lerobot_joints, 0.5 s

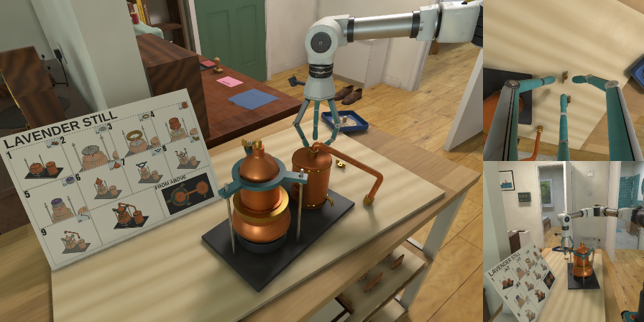R joints 102 57 -101 85 -87 85 -41, 588 -320 839, -1 0 -100, -37 -93 1, 42, tips 0 -27 199, 24 14 199, -24 14 200. Torso joints 263. Base. Camera 145 322 1329, 63 -51 -58, -66 -75 -7
{"j1.pos": 102.2, "j2.pos": 57.0, "j3.pos": -100.8, "j4.pos": 85.1, "j5.pos": -86.7, "j6.pos": 84.8, "j7.pos": -40.9, "grip.pos": 24, "thumb_x.pos": 0.0, "thumb_y.pos": -27.1, "thumb_z.pos": 199.5, "index_x.pos": 23.7, "index_y.pos": 14.0, "index_z.pos": 199.1, "middle_x.pos": -23.5, "middle_y.pos": 13.8, "middle_z.pos": 199.6, "t1.pos": 263.1, "forward.pos": 0.0, "left.pos": 0.0, "turn_left.pos": 0.0}

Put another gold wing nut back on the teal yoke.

{"j1.pos": 99.0, "j2.pos": 57.1, "j3.pos": -101.1, "j4.pos": 84.7, "j5.pos": -87.9, "j6.pos": 81.4, "j7.pos": -48.7, "grip.pos": 24, "thumb_x.pos": 0.0, "thumb_y.pos": -26.8, "thumb_z.pos": 199.5, "index_x.pos": 23.8, "index_y.pos": 14.2, "index_z.pos": 199.1, "middle_x.pos": -23.6, "middle_y.pos": 13.7, "middle_z.pos": 199.6, "t1.pos": 266.0, "forward.pos": 0.0, "left.pos": 0.0, "turn_left.pos": 0.0}
